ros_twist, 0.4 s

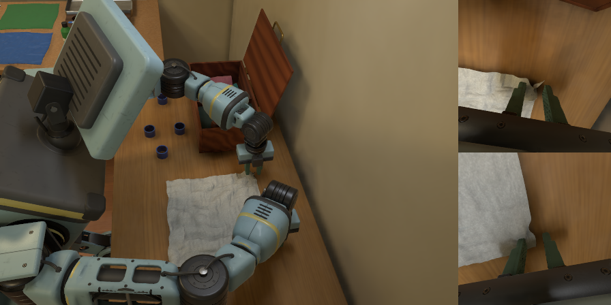R 640 -144 27, 7 -9 -99, 100 0 7, 28. L 638 122 27, 6 -1 -100, 100 -1 6, 28. Base. Camera 356 -593 959, 17 65 -74, 98 -18 7

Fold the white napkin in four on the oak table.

right_twist: {linear: {x: -0.002, y: 0.000, z: 0.083}, angular: {x: 0.08, y: 0.08, z: 0.01}}
right_gripper: {position: 0.028}
left_twist: {linear: {x: -0.003, y: -0.002, z: 0.084}, angular: {x: 0.00, y: 0.08, z: 0.00}}
left_gripper: {position: 0.028}
cmd_vel: {linear: {x: 0.000, y: 0.000}, angular: {z: 0.000}}
